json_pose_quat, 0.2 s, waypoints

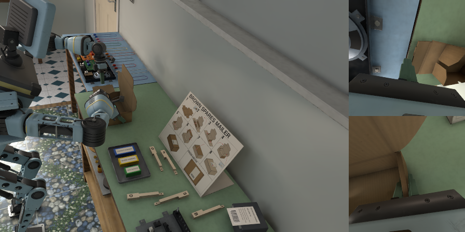R 597 -125 25, 60 -2 -80, -3 -100 0, 9. L 592 244 46, -1 -32 -95, -2 -95 32, 0. Base. Camera 174 -1268 1017, 44 66 -61, 88 -45 14
{"right": {"position": [0.597, -0.125, 0.025], "rotation": [0.005, 0.948, -0.013, 0.318], "gripper": 0.009}, "left": {"position": [0.592, 0.244, 0.046], "rotation": [0.160, 0.987, -0.010, -0.002], "gripper": 0.000}, "base": [0.000, 0.000, 0.000]}

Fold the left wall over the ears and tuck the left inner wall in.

{"right": {"position": [0.596, -0.123, 0.007], "rotation": [0.006, 0.946, -0.014, 0.324], "gripper": 0.008}, "left": {"position": [0.592, 0.237, 0.025], "rotation": [0.186, 0.983, -0.010, 0.000], "gripper": 0.015}}
